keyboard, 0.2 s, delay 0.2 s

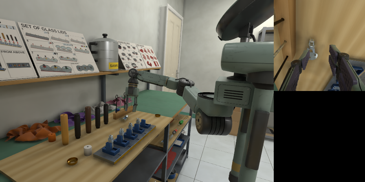R -35 343 1090, -8 96 -28, 96 0 -29, 45. Base. Camera 427, 1 19 98, 100 -3 0

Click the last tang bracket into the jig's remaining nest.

> a3 w3 k1 e2 j1
